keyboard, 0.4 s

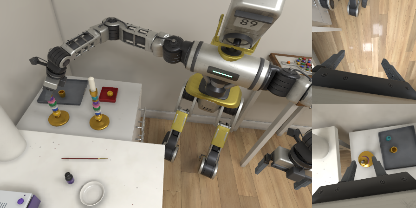R -406 645 629, -42 91 -2, -4 0 100, 46. L 438 601 269, 0 100 0, 92 0 -38, 110. Base. Camera 819, 6 73 68, 100 -8 0

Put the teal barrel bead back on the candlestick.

R> d14 r55 w7 i1 e3 j2
